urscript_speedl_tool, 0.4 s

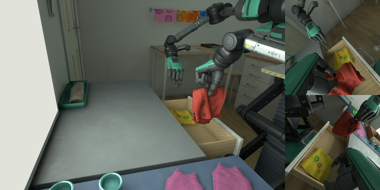R 184 296 867, -1 100 0, 22 0 -98, 22, tips 15 22 124, 15 73 126, 7 44 74, -10 40 66, -21 39 59. L 249 234 594, 0 100 0, 23 0 -97, 0, tips 15 -38 124, 17 -53 125, 7 -45 63, -10 -43 56, -22 -42 51. Base. Camera 1089, 1 39 92, 100 -2 0

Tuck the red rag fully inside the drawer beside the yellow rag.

speedl(in_tool([0.000, 0.000, 0.000, 0.00, 0.00, 0.00]), a=5) # right
rq_move(198) # right
set_thumb([0.000, 0.000, 0.000]) # right
set_index([0.000, 0.000, 0.000]) # right
set_middle([0.000, 0.000, 0.000]) # right
set_ring([0.000, 0.000, 0.000]) # right
set_little([0.000, 0.000, 0.000]) # right
speedl(in_tool([0.000, 0.013, -0.026, 0.00, 0.00, 0.03]), a=5) # left
rq_move(254) # left
set_thumb([0.000, 0.000, 0.000]) # left
set_index([0.000, 0.000, 0.000]) # left
set_middle([0.000, 0.000, 0.000]) # left
set_ring([0.000, 0.000, 0.000]) # left
set_little([0.000, 0.000, 0.000]) # left
set_base([0.000, 0.000, 0.000])
